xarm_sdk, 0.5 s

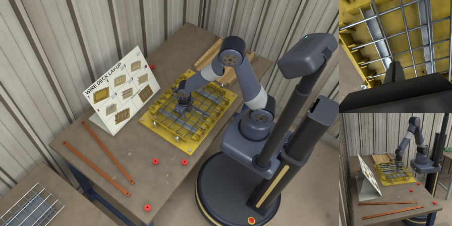R 409 138 905, 0 0 -100, 0 -100 0, 5. Base. Camera -86 917 2220, 35 -46 -81, -80 -60 0
arm.set_servo_cartesian([409.3, 137.9, 904.7, -180.0, 0.2, 0.2])
arm.set_gripper_position(39)
base.move(0.0, 0.0, 0.0)

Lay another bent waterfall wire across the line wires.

arm.set_servo_cartesian([409.5, 137.4, 890.7, -179.9, 0.1, 0.2])
arm.set_gripper_position(0)
base.move(0.1, 0.0, 0.0)
